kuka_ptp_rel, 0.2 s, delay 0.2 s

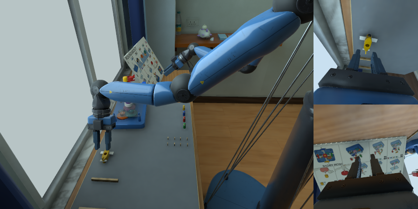R joints 13 11 89 32 -63 -44, 647 -237 968, 68 33 -66, -44 90 0, 30. L joints 13 39 51 -25 -94 98, 602 436 942, -16 39 -91, -93 -37 0, 34. Torso joints 778. Base. Camera 132 819 1502, 41 -73 -55, -88 -47 -4

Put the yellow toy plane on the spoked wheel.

L: PTP_REL {A1 -0.03, A2 1.11, A3 -5.00, A4 0.01, A5 3.39, A6 1.97}
